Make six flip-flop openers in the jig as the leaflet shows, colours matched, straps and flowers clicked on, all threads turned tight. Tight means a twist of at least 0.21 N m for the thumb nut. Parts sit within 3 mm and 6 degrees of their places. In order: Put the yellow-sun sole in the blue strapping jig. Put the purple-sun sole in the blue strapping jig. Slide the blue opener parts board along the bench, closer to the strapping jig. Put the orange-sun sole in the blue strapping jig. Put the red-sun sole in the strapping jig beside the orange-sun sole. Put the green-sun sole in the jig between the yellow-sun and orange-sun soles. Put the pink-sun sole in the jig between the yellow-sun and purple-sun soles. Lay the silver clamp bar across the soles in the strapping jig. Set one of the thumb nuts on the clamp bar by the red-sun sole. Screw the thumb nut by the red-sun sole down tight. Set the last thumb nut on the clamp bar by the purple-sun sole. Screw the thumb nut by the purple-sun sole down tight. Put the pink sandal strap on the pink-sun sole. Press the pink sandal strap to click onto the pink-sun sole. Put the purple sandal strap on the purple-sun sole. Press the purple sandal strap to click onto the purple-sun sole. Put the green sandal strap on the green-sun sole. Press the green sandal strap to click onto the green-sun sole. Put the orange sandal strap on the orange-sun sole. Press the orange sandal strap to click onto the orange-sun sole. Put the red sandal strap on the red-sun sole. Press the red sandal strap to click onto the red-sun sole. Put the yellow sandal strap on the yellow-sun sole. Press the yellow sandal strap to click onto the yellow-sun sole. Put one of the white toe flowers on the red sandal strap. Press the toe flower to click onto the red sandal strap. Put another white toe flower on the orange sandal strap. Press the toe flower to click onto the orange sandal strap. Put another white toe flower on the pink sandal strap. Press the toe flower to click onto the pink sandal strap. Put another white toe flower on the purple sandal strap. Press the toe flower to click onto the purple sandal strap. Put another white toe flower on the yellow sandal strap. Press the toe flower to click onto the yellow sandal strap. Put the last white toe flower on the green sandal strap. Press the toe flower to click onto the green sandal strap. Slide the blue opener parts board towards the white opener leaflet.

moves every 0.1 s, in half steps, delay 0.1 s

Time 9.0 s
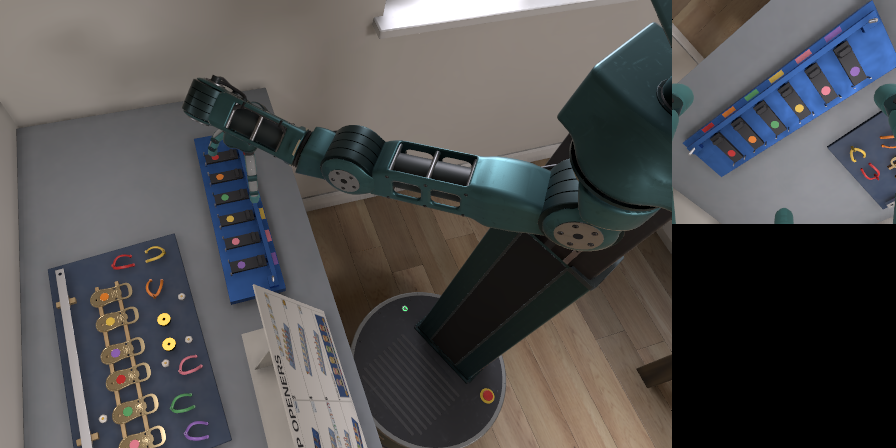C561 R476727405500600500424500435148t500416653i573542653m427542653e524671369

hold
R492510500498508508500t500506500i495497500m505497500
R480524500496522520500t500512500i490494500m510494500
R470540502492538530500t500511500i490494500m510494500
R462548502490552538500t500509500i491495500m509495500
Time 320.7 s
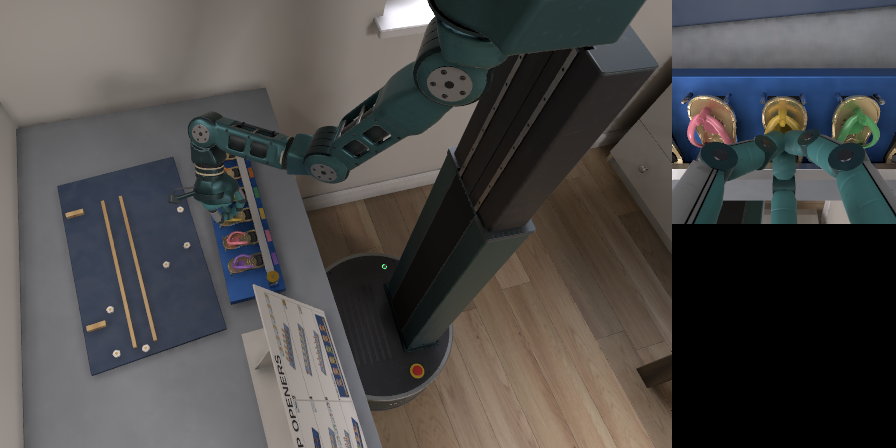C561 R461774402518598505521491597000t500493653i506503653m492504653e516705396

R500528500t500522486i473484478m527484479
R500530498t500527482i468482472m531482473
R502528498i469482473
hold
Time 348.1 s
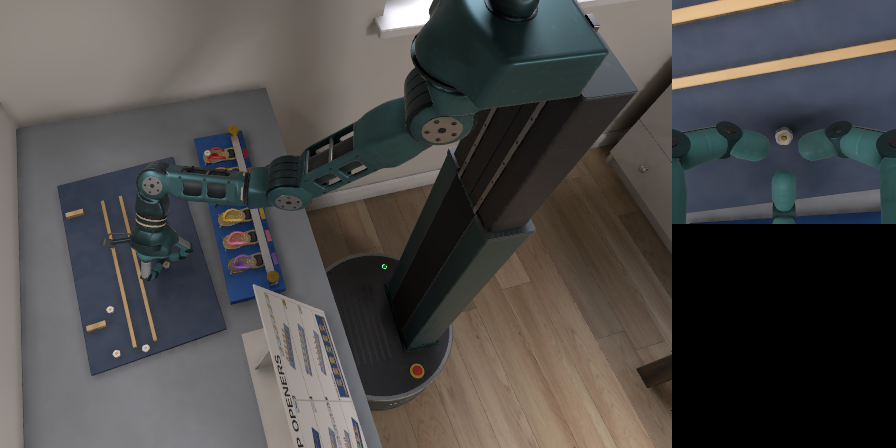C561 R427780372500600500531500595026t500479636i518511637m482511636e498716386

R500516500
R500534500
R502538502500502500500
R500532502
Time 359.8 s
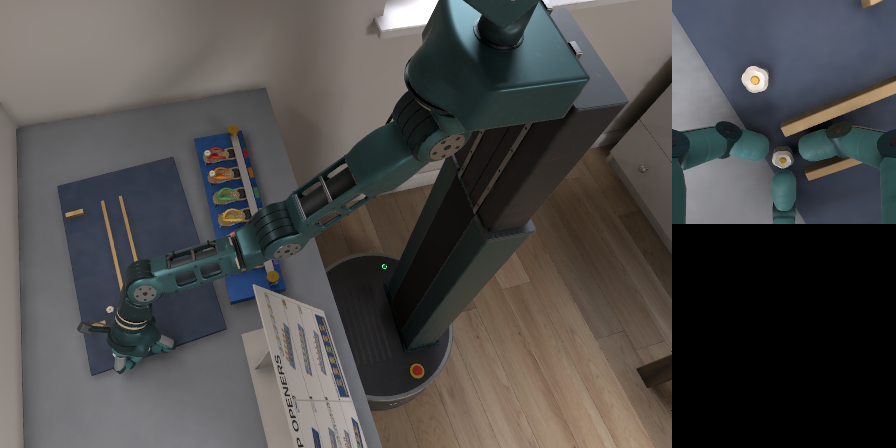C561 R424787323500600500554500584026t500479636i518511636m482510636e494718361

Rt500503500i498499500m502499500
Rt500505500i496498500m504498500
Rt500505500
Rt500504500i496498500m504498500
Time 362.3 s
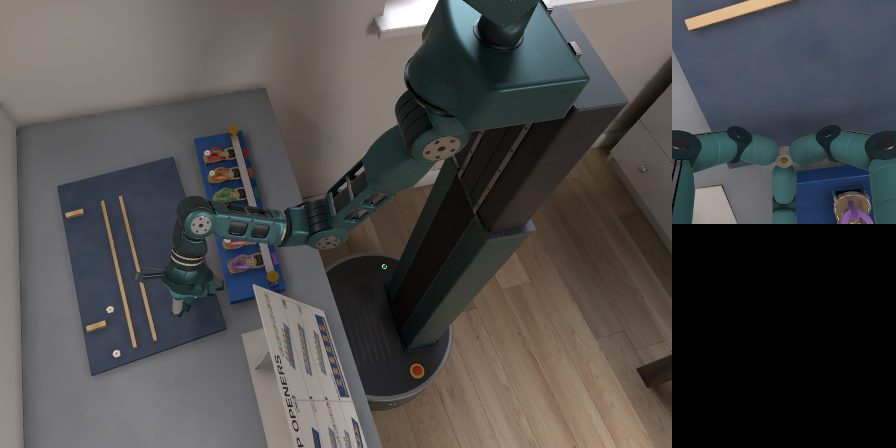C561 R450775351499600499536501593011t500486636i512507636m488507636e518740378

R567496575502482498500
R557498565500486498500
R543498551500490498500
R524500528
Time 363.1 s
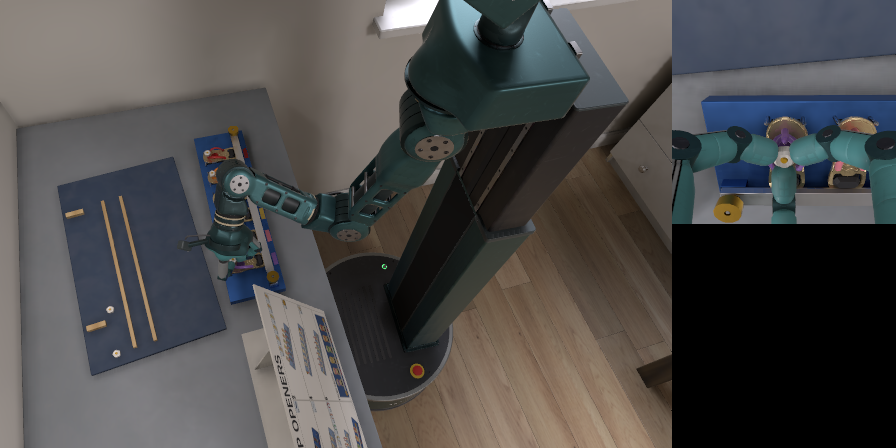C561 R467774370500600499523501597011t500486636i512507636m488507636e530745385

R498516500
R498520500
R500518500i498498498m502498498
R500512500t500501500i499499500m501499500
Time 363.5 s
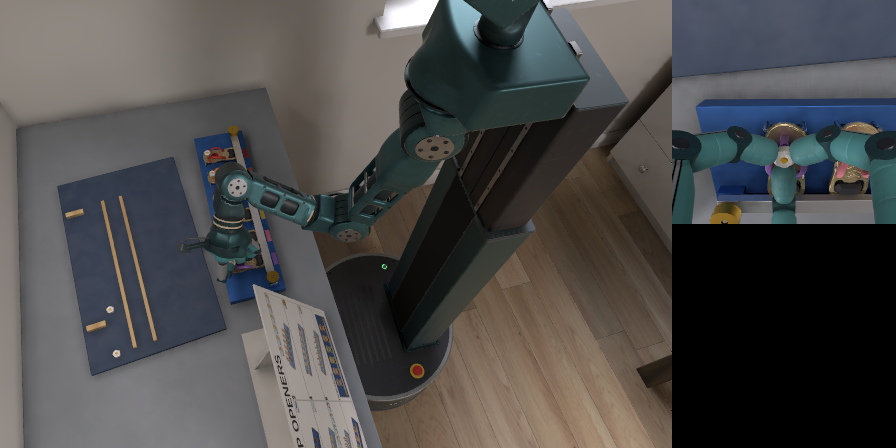C561 R466776370501600500523500597011t500486636i512507636m488507636e530745385

Rt500499500i501500500m499500500
Rt500498500i501501500m499501500
Rt500497500i502501500m498501500
Rt500497500i502501500m498501500
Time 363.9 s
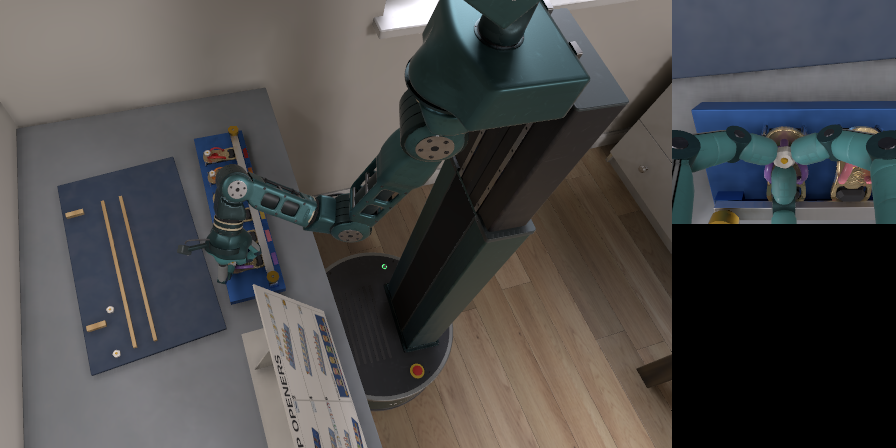C561 R466778370501600500523500597013t500485636i513508636m487507636e531745385

Ri503501500m497502500
Rt500498500
hold
hold
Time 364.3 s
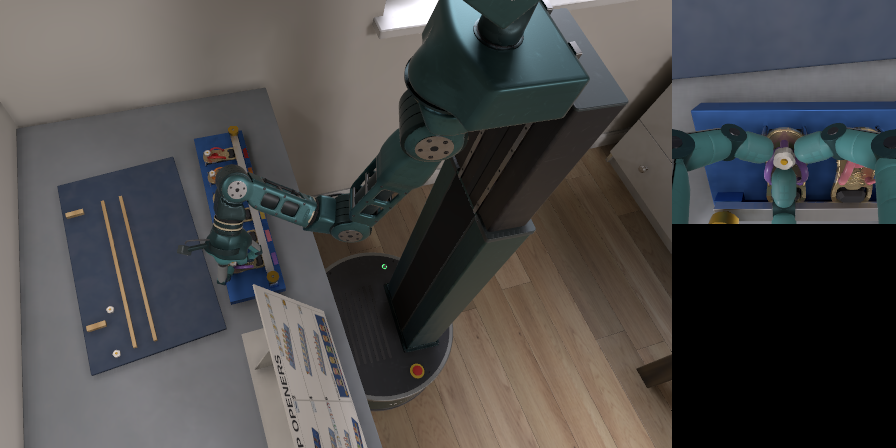C561 R466778370501600500523500597019t500482636i516509636m485509636e531745385

hold
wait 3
R500486502
R500474502t500503500i498499500m502499500
R500478500t500505500i496498500m504498500
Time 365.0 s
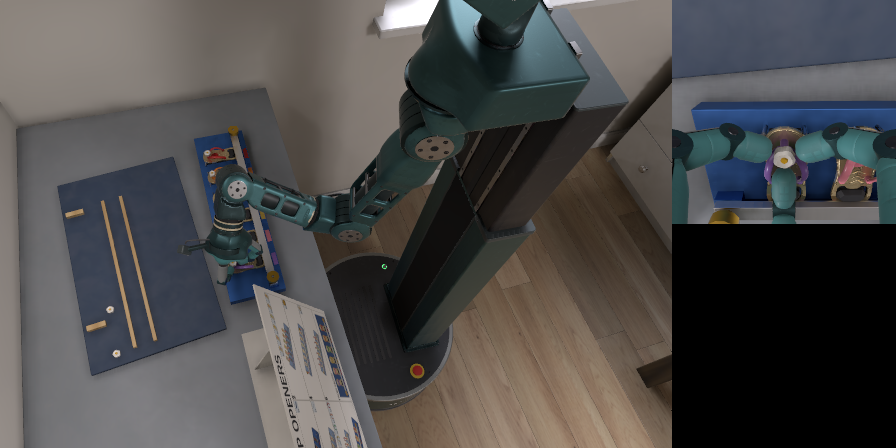C561 R466777370501600500523500597021t500481636i516509636m484509636e530745385

R500492500
Rt500504500i496498500m504498500
Rt500504500i496498500m504498500
Ri496498500m504498500
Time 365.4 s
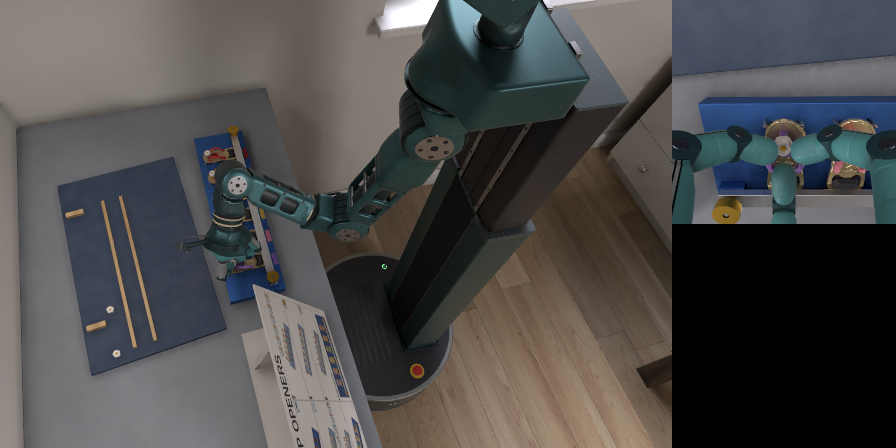C561 R466774370501600500523500597012t500486636i513507636m488507636e529745385

Rt500504500i496498500m504498500
Rt500504500i496498500m504498500
Rt500504500i496498500m504498500
Rt500504500i496498500m504498500
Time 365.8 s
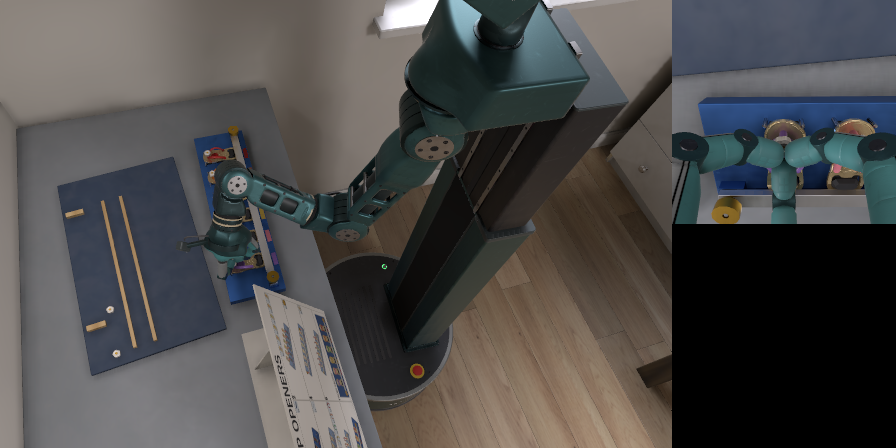C561 R466774370501600500523500597002t500491636i508505636m492505636e529745385

Rt500501499i498499498m502499498
R500504500t500503498i496498497m504498497
R500508500
R500512500
R500516500
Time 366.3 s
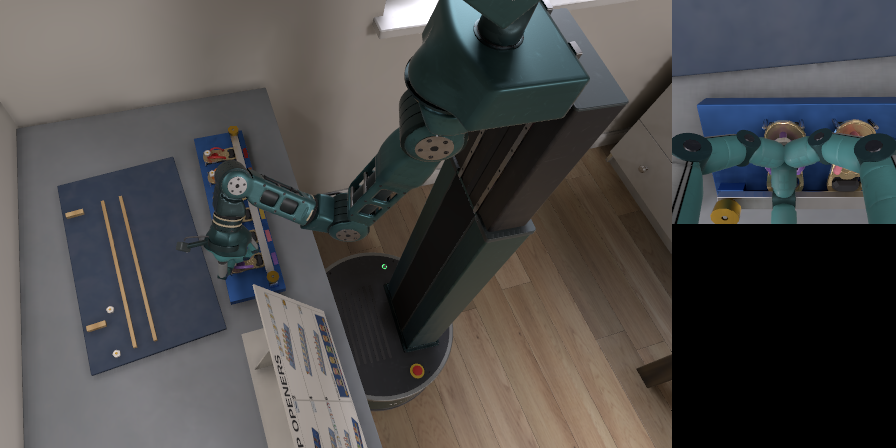C561 R466775370501600500523500597000t500492637i507504637m493504637e530745385

R500522500t500508495i489494492m511494492
R500528500t500513490i482490485m517490485
R500526500t500516488i479488481m519489482
Rt500514490i481489483
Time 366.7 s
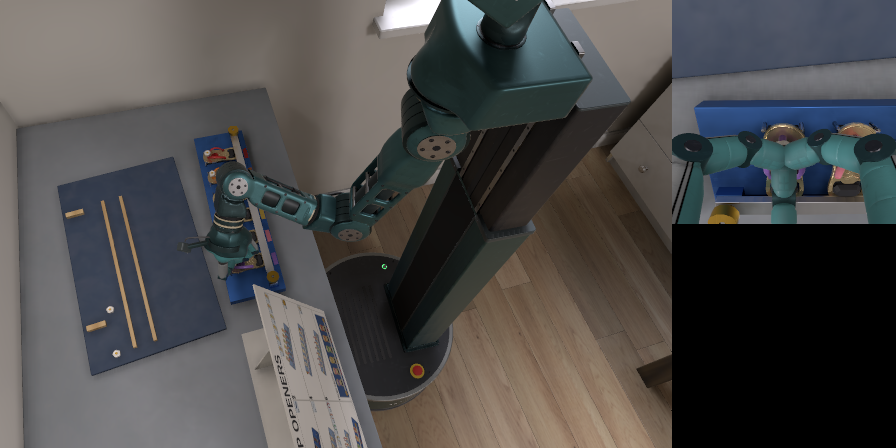C561 R466776370499600500523501597000t500493635i507504635m494503635e530745385

Rm519489484
hold
R502520500i481489484
R502508500t500507494i488493490m512493490
R500494498t500495499i501501498m499501498
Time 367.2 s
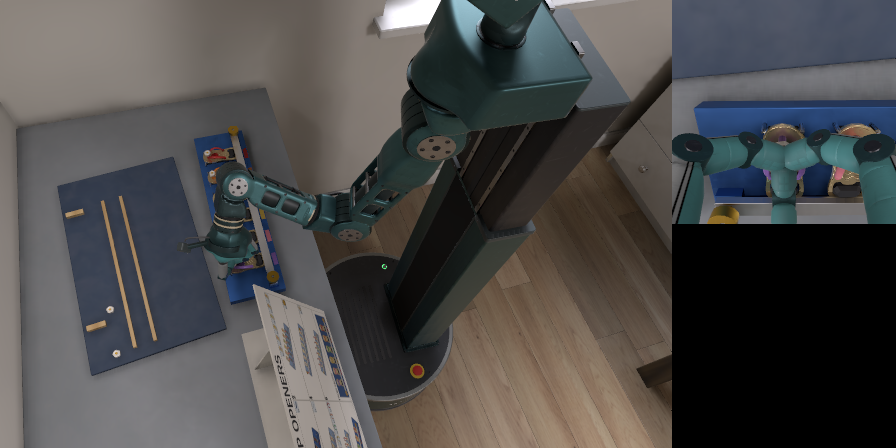C561 R466776370500600500523501597000t500494635i506504635m494503635e530745385

R492474490t500486502i511506501m489506501
R478452478500502500500t500486502i512507502m488507502
R456448459500510500500
R439454445500516500500
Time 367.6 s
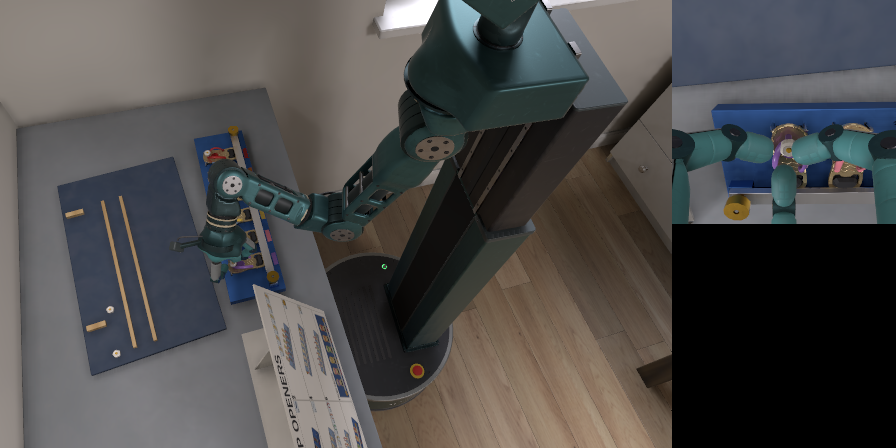C561 R463769367500600500524500597020t500480637i515509636m485509636e526744385

R427464435500520500500i502501500
R421470431500524500500
R421476429500526500500
R421480429500526502500
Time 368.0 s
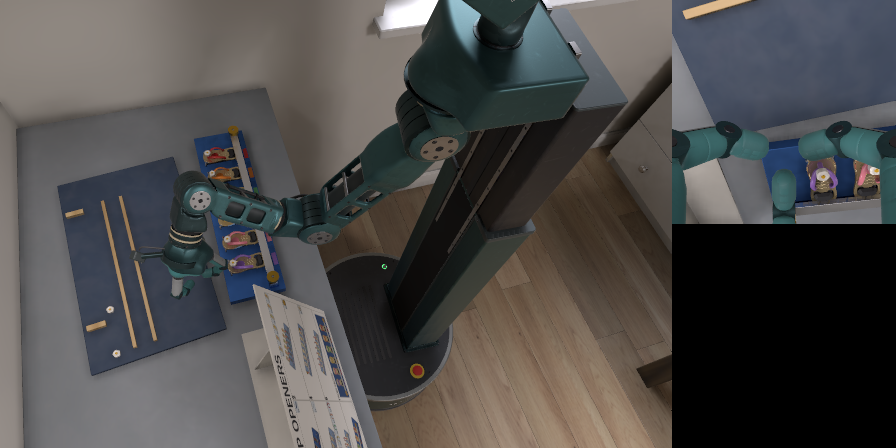C561 R447762353502600500539499592026t500478637i518511636m482510636e512737379

R421484429500526504500
R421488429500526502500
R421490429498528502500
R419490429498528504500
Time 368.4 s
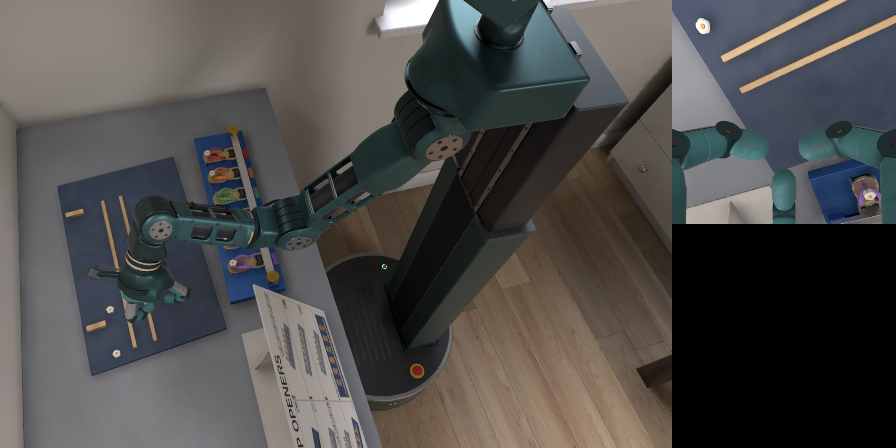C561 R431759338502600500556499583026t500478637i518511636m482510637e500728370

R419492431500528504500
R421494433500526502500
R433496441500522502500
R449498455500516504500
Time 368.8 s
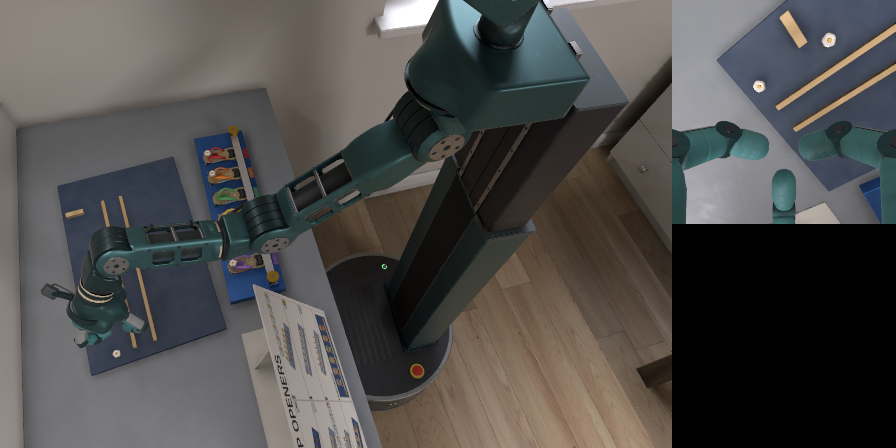C561 R414757324502600500571499570026t500478637i518511636m482510637e489712360

R470500476
hold
hold
hold
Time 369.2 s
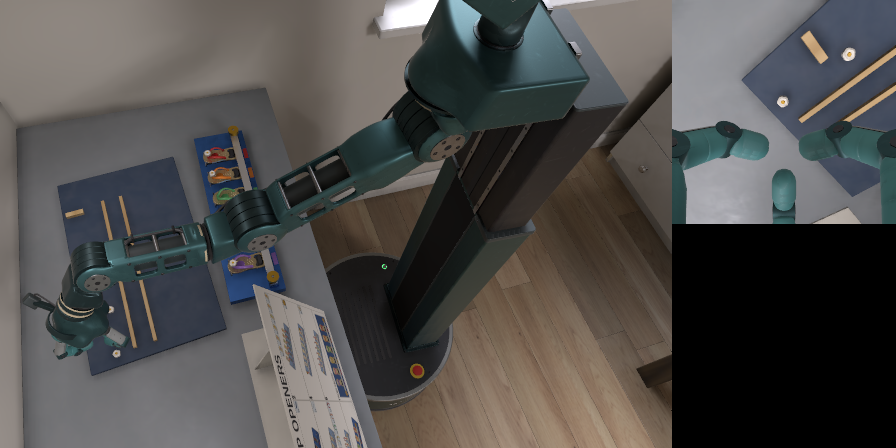C561 R409757319500600500574500567026t500478637i518511636m482510637e483700355

hold
hold
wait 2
R500504500
R500516500e498512500
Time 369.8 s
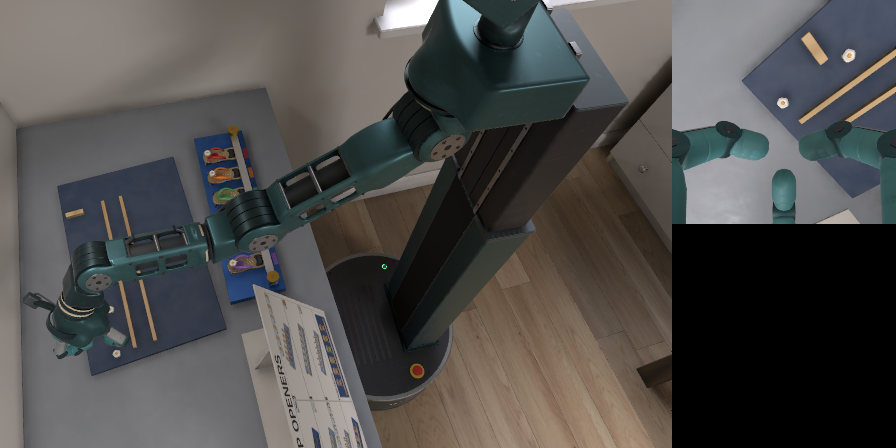C561 R409757319500600500574500567026t500478637i518511636m482510637e484701356

R500532500e498528500
R500548500e500540500
R498550500e498540500
R500546500e498542500
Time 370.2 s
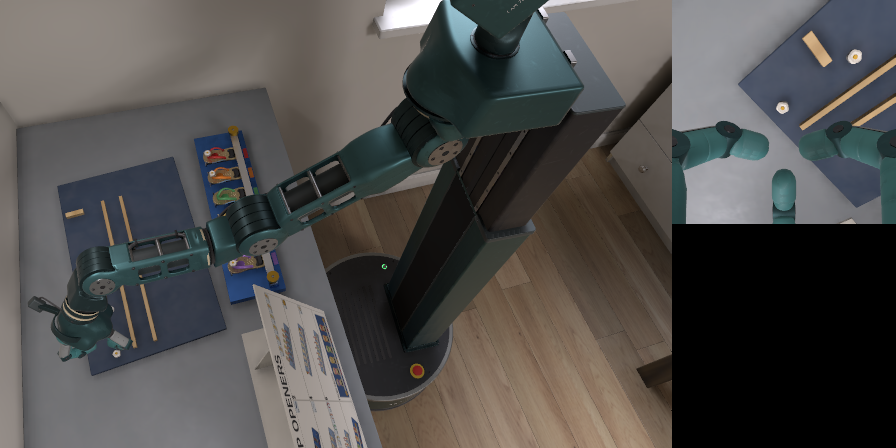C561 R409764320500600500574500567026t500478637i518511636m482510637e484706356

R500540500e500542500
R500540500e500542500
R500540500e500542500
R500538500e500540500
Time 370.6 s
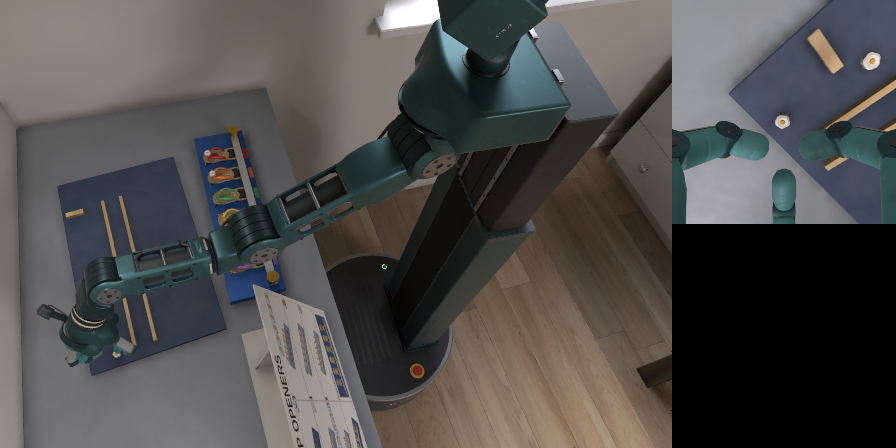C561 R409773319500600500574500567026t500478637i518511636m482510637e484715356

R500534500e500540500
R500522500e500534500
hold
hold
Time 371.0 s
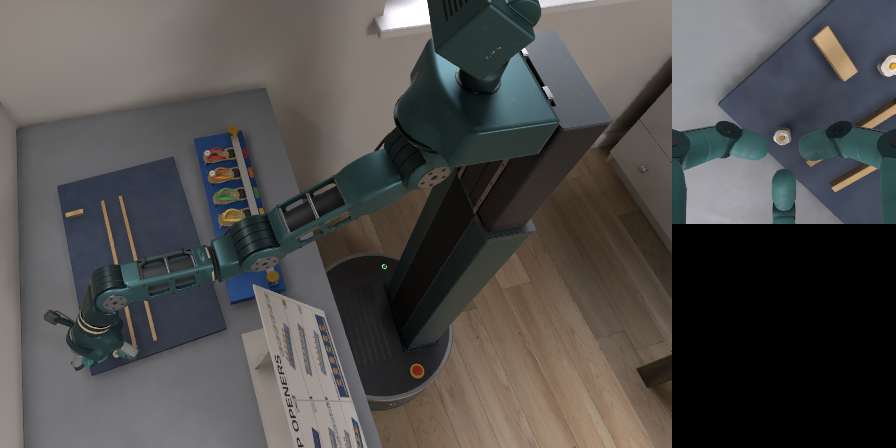C561 R409780319500600500574500567026t500478637i518511636m482510637e484723356

hold
hold
hold
R502518500
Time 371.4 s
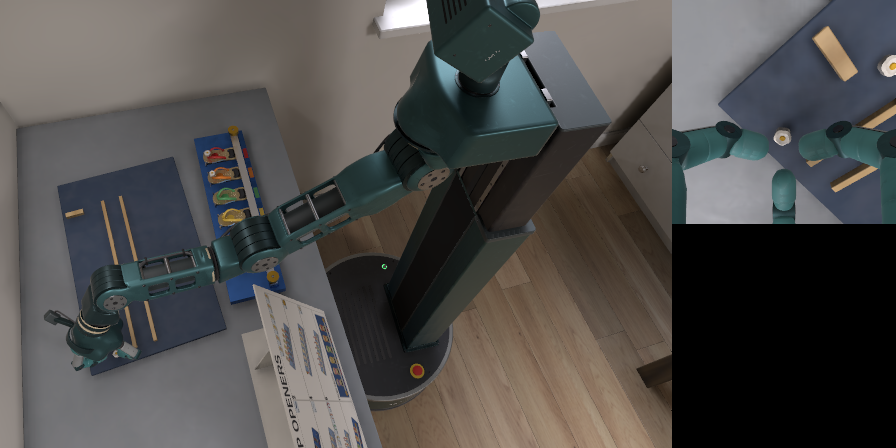C561 R409780319500600500574500567026t500478637i518511636m482510637e484723356

R502534500500502498500
R502540498
R500532498
R500520500
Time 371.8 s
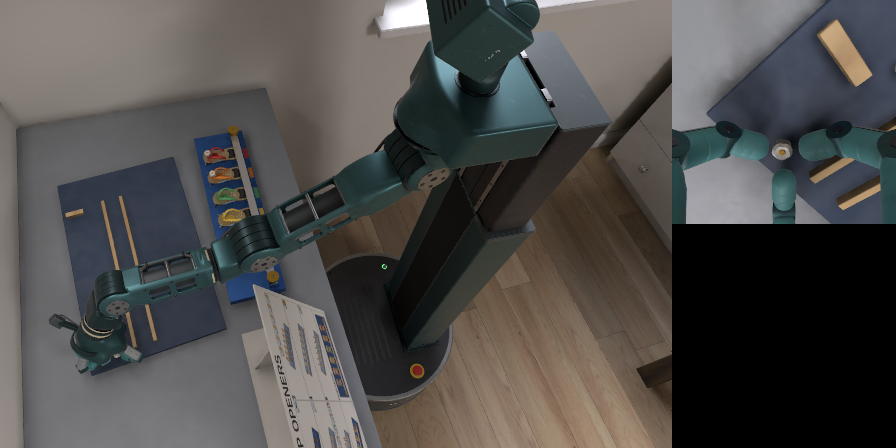C561 R409786319501600500575499566026t500478637i518511636m482510637e483722355

R500506500
hold
Rt500503500i498499500m502499500
Rt500505500i496498500m504498500
Rt500505500
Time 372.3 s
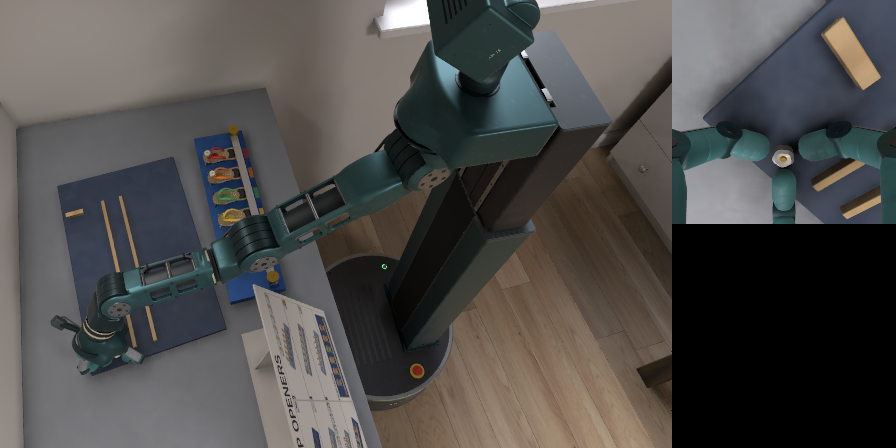C561 R409787319500600500575500566025t500479636i518511636m482510636e483722355

Rt500504500i496498500m504498500
Rt500504500i496498500m504498500
Ri496498500m504498500
Rt500504500i496498500m504498500
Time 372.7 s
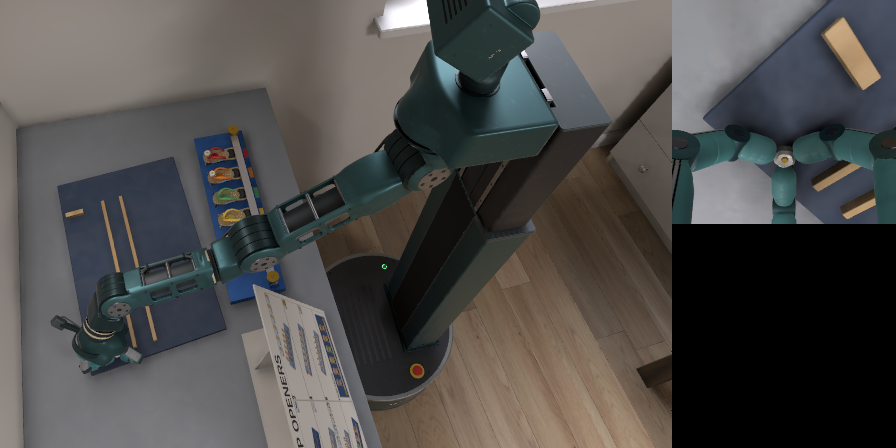C561 R409787319500600500575500566014t500485636i514508636m486508636e483722355

Rt500500499i499499499m501499499
Rt500501498i497498497m504498497
Rt500502498i496498497
hold
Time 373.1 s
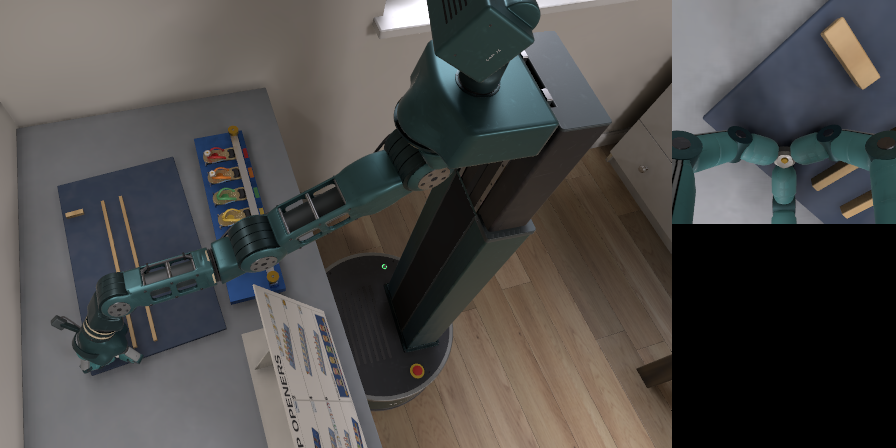C561 R409788319501600500575500566012t500486636i513507636m488507636e483722355

Rm504498498
hold
hold
R500498500
R500490500e502492502
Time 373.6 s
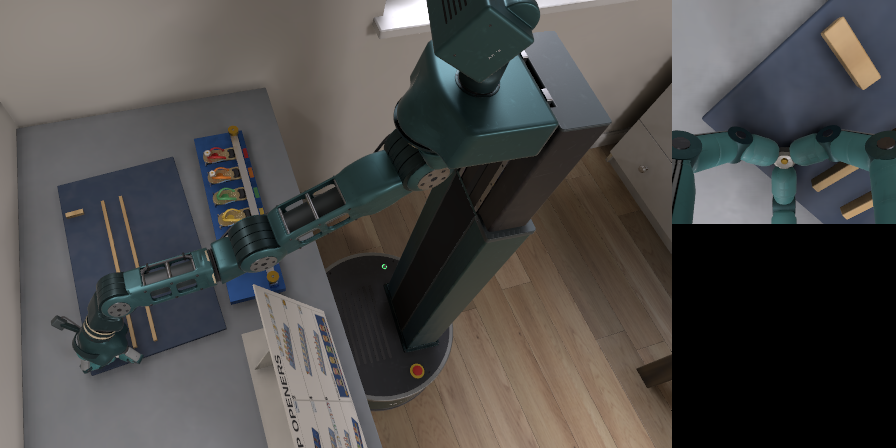C561 R409788319501600500575500566011t500486636i512507636m488507636e483722355

R500474500e500476500
R498456500e502464500
R500448500e502464502
R500454500e502464502
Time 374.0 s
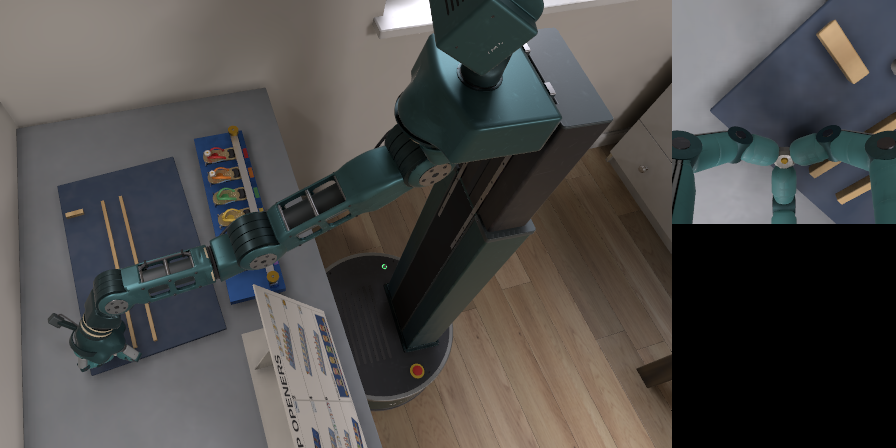C561 R409783319501600500575499566011t500486636i512507636m488507636e483718355

R500460500e502464500
R500464500e500464500
R500464500e500462500
R500462500e500460500
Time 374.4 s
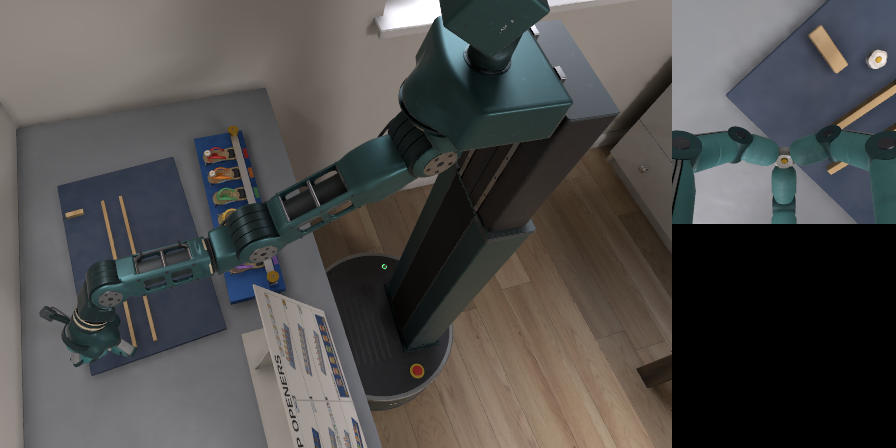C561 R409774319501600500575499566011t500486636i512507636m488507636e483711355

R500462500e500460500
R500462500e500460500
R500462500e500462500
R500464500e500464500
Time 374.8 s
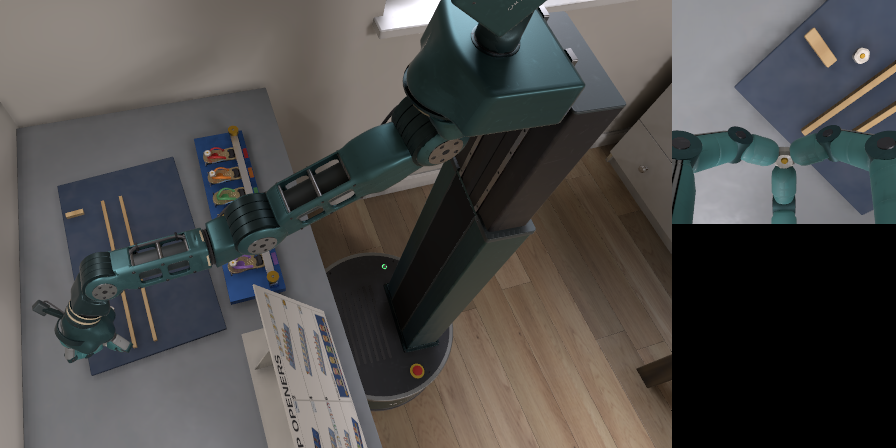C561 R409766319501600500575500566011t500486636i512507636m488507636e483702355

R500464500e500464500
R500464500e500464500
R500464500e500464500
R500472500e500462500
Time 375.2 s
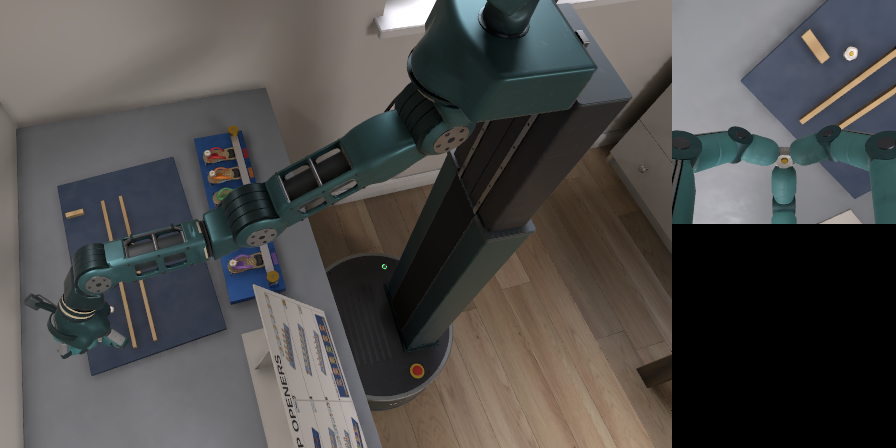C561 R409758319501600500575499566011t500486636i512507636m488507636e483695355

R500486500e500470500
Re502484500
hold
hold
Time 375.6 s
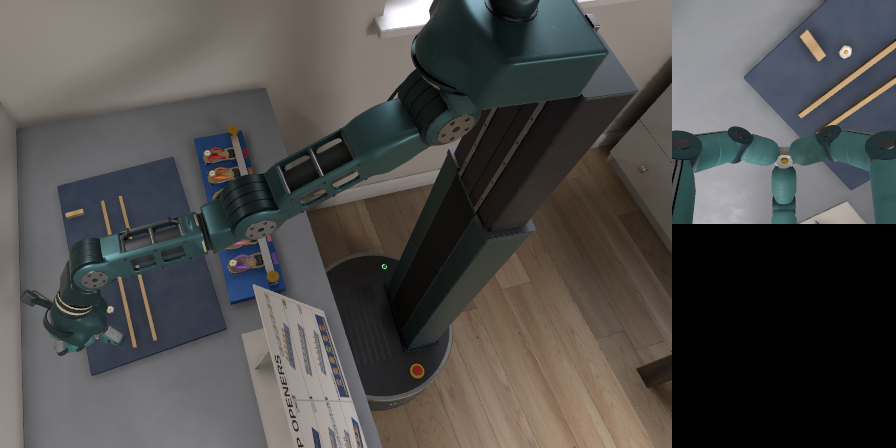C561 R409754319501600500575500566011t500486636i512507636m488507636e483689355

R514500524500498500500
R529502550500494500500
R543504575500488500500
R551502585500484500500
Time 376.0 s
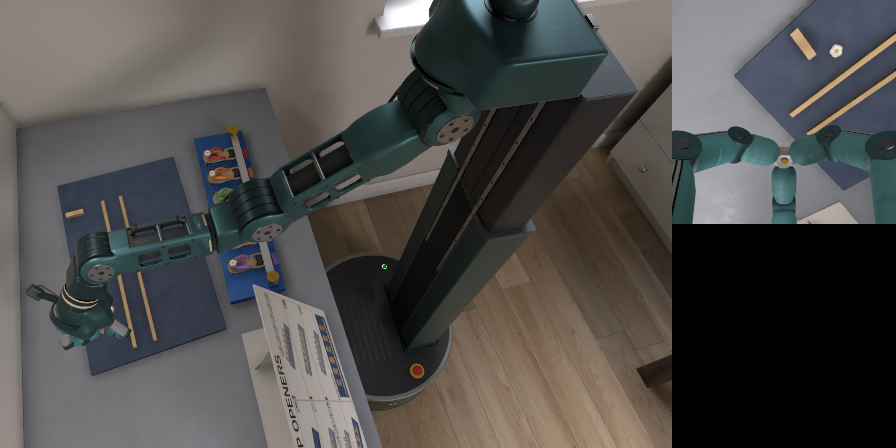C561 R412755324500600500574500567011t500486636i512507636m488507636e487697359

R555506591500482500500
R555508591500480498500
R553508589500478498500
R551510589502478498500
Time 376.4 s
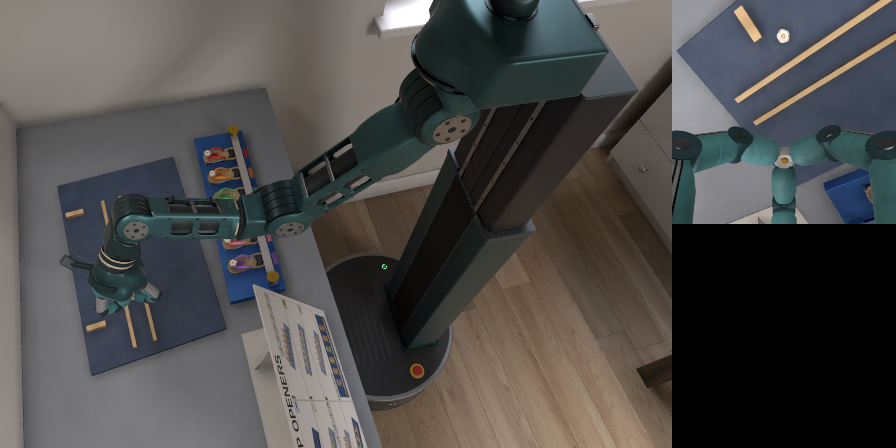C561 R423756342499600500565501576011t500486636i512507636m488507636e497714370

R553510589502478498500
R553510591500478498500
R553512589500478498500
R553516589500478498500
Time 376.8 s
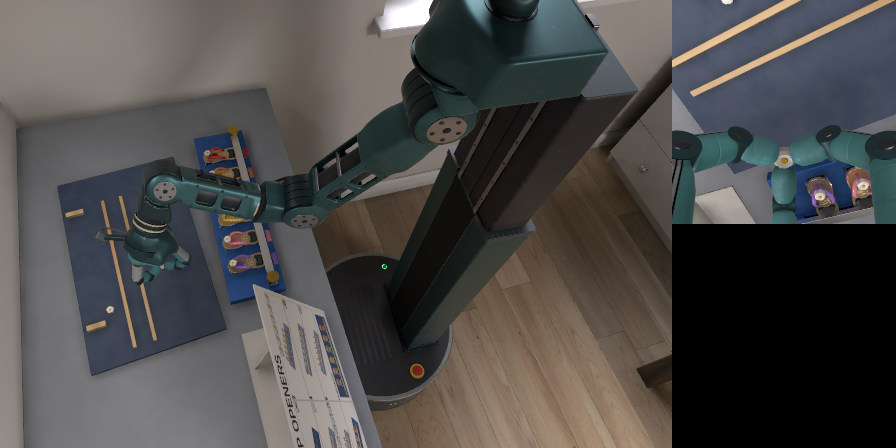C561 R434757360499600500552500585011t500486636i512507636m488507636e505722380

R553518589500478498500
R551518589502480498500
R551522587502480498500i497497498
R549526585500478498500
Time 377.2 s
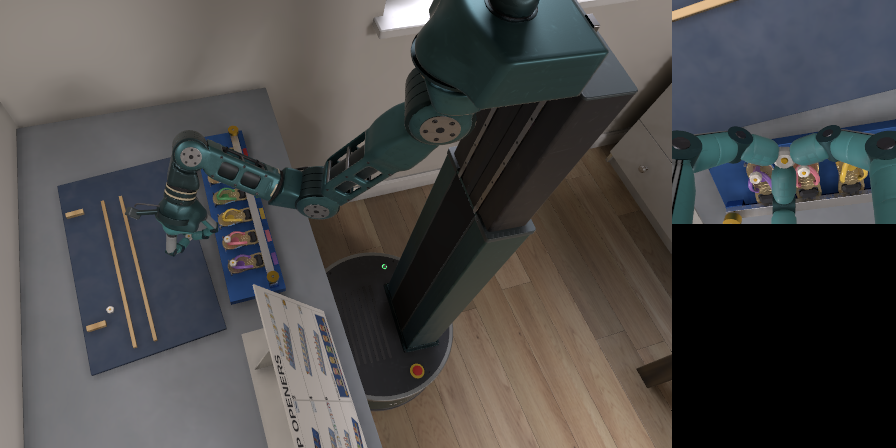C561 R445761379500600500538500592011t500486636i512507636m488507636e513727389

R549534581500480498500
R543540573502482498500
R531544554502488498500i497497498
R520542532i497497498
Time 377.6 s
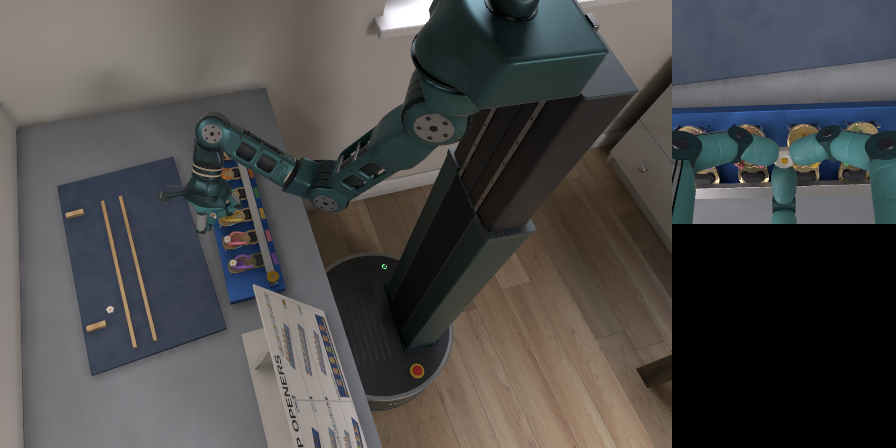C561 R455768396500600500524500597011t500486636i512507636m488507636e519729395

R510526514i497497498
Ri497497497m503497498
R498500500500500500500i497497497m503497498
Ri497497498
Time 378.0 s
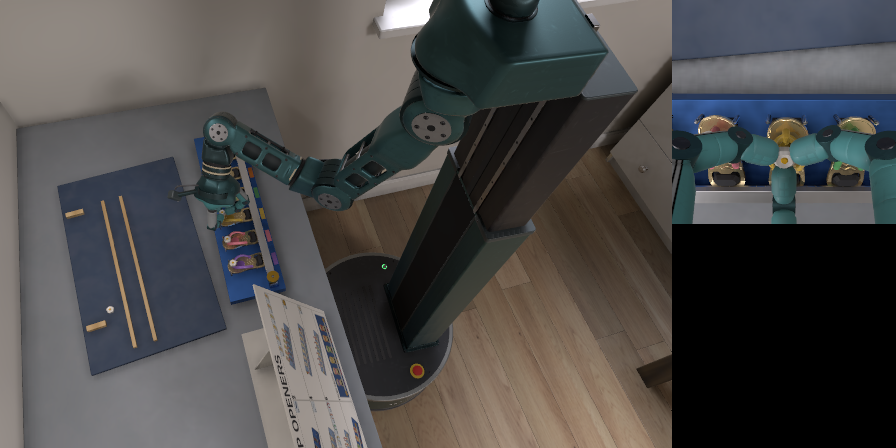C561 R457773400501600500522500598011t500486636i512507636m488507636e522730396

R500500500i497497498m503497498
Rt500503498i497497498m503497498
Ri497497498m503497498
Ri497497498m503497498
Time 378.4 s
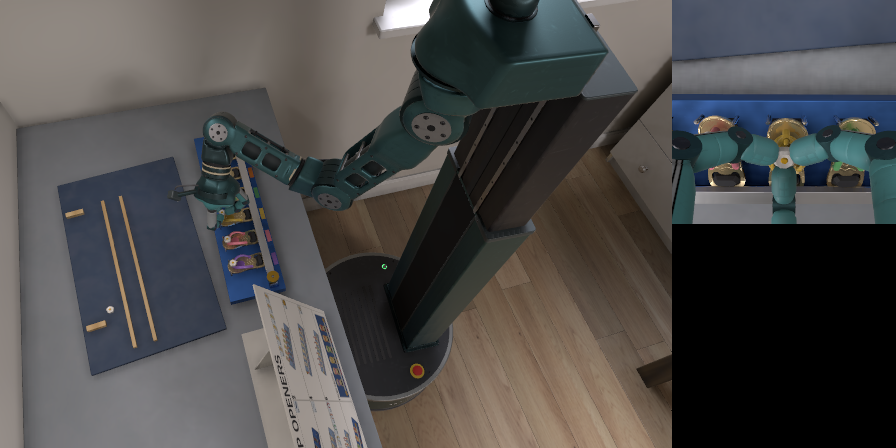C561 R457774400501600500522500598011t500486636i512507636m488507636e522730396

R500498500i497497498
Ri497497498
R500498500i497497498
Ri497497498
Ri497497498
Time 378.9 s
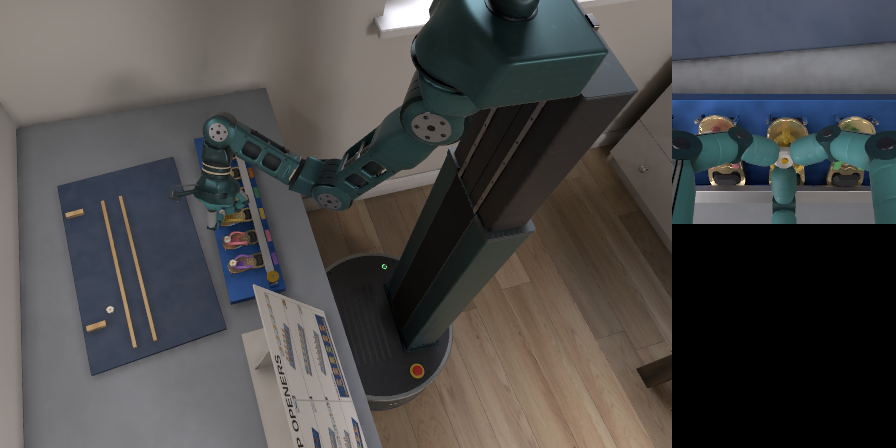C561 R457773400501600500522500598011t500487636i512507636m488507636e522730396

R500506500i497497498
R500514502500502500500i497497498
R500520502500504500500i497497498
R500520500i497497498
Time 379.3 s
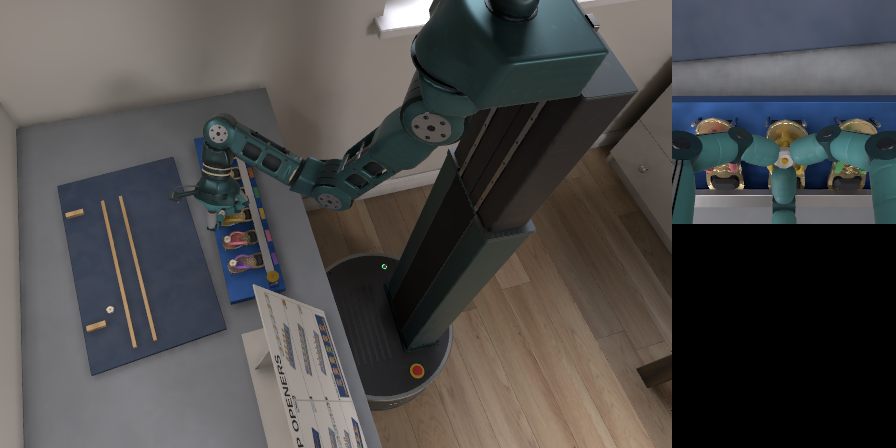C561 R457775400501600500523500597011t500487636i512507636m488507636e522730396

R500516500t500501499i498498499m501499499
Rt500499500i499500500m501500500
Ri501500500m499500500
Rt500498500i502501500m499501500
